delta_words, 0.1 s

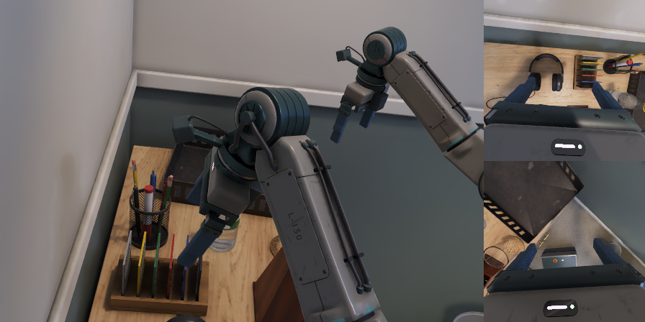R 328 571 1084, -8 99 7, 68 0 73, 110. L -3 490 590, -38 92 9, 1 -9 100, 110. Camera 767, 7 54 84, 99 -14 0

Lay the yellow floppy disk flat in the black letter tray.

R right 52 down 6 away 27 tipaway 4 tipleft 5 L left 34 down 38 away 59 tipnear 3 ccw 1
